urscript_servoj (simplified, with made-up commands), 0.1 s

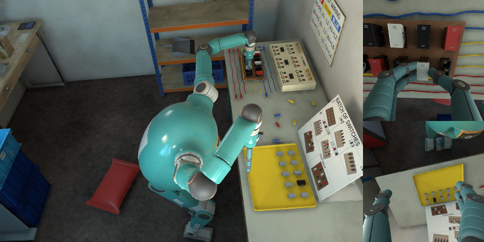R joints 8 139 67 105 -35 104 152, 319 -190 1153, 0 0 -100, 0 100 0, 126, tips 0 -75 146, 12 74 147, -12 74 147. L joints 142 131 -117 80 -88 90 -108, 301 707 877, 0 4 -100, 9 -99 -4, 17, tips 0 16 144, 12 -18 146, -12 -18 146. Torso joints 368. Base. Camera 300 -937 2188, -20 64 -74, 98 17 -12
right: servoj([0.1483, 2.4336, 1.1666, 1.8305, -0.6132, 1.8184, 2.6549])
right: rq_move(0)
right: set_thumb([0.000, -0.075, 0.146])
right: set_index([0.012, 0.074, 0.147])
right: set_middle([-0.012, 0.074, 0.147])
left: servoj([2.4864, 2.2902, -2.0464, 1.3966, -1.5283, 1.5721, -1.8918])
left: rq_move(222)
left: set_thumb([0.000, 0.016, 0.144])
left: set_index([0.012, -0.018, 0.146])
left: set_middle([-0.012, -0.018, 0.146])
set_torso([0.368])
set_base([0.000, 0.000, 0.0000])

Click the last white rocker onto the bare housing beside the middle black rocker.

right: servoj([0.1515, 2.4347, 1.1682, 1.8263, -0.6119, 1.8227, 2.6553])
left: servoj([2.5004, 2.2944, -2.0572, 1.3978, -1.5345, 1.5707, -1.8916])
left: rq_move(252)
left: set_thumb([0.000, -0.005, 0.134])
left: set_index([0.012, 0.000, 0.139])
left: set_middle([-0.012, 0.000, 0.139])
set_torso([0.366])
set_base([0.000, 0.000, 0.0001])
